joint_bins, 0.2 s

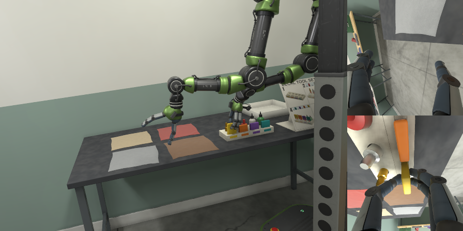R joints -66 10 72 -41 -68 -77, 344 222 876, 8 28 -96, -94 33 2, 10, tips 0 -12 144, 12 15 146, -12 15 147. L joints 62 7 91 0 -93 0, 337 696 971, 34 62 -70, -33 -62 -71, 126, tips 0 75 145, 12 -74 147, -12 -74 147. Torso joints 794. Base. Camera -679 1208 1331, 83 -50 -25, -54 -83 -12

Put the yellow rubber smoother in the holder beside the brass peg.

127 130 124 126 128 129 0 128 127 129 128 128 128 128 128 128 128 128 128 128 128 128 255 128 128 128 128 128 128 128 128 128 128 128 128 128
